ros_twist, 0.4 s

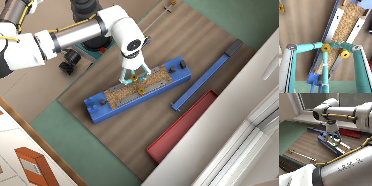R 495 -252 95, 0 0 -100, 79 -62 0, 20, tips 0 -16 199, 14 10 199, -15 7 199. Base. Camera 818 -594 1136, -24 27 -93, 82 57 -5

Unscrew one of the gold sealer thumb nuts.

twist: {linear: {x: 0.000, y: 0.000, z: 0.000}, angular: {x: 0.00, y: 0.00, z: 2.22}}
gripper: {position: 0.005}
thumb: {thumb_x: 0.000, thumb_y: 0.000, thumb_z: 0.000}
index: {index_x: 0.001, index_y: -0.003, index_z: -0.002}
middle: {middle_x: 0.000, middle_y: 0.003, middle_z: -0.002}
cmd_vel: {linear: {x: 0.000, y: 0.000}, angular: {z: 0.000}}
